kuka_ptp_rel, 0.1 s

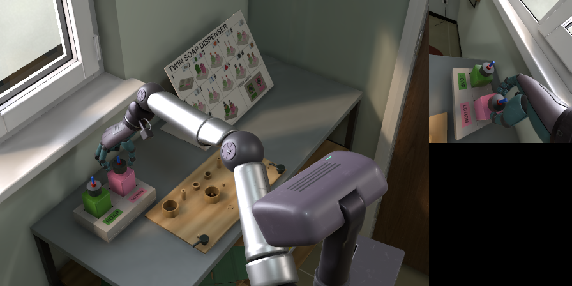R joints 49 61 40 44 -1 67 -69, 663 -287 143, 0 -1 -100, 79 61 -1, 48, tips 15 15 124, 24 78 125, 7 78 125, -10 40 66, -22 39 59. Torso joints 609. Base. Camera -155 716 1354, 34 -66 -67, -89 -45 -1

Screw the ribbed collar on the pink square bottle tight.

PTP_REL {A1 -0.25, A2 0.55, A3 0.29, A4 -1.16, A5 0.11, A6 1.28, A7 -1.17}
